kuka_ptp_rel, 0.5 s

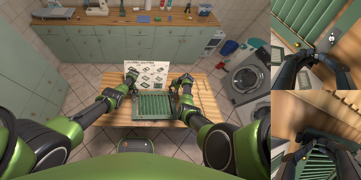R joints 19 27 52 30 -69 129, 584 -345 69, -27 8 -96, -86 -47 20, 11, tips 0 -15 145, 12 14 147, -12 13 146. L joints -20 40 29 -8 -99 -39, 572 18 70, -6 -28 -96, -57 80 -20, 11, tips 0 14 145, 12 -13 147, -12 -13 147. Torso joints 797. Base. Camera 101 -1 965, 49 1 -87, 2 -100 0

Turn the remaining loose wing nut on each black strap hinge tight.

R: PTP_REL {A1 -0.05, A2 0.17, A3 0.20, A4 0.38, A5 -1.79, A6 -2.38}
R: GRIP(10.4)
L: PTP_REL {A1 0.16, A2 -1.50, A3 3.32, A4 1.19, A5 -1.88, A6 2.48}
L: GRIP(10.2)
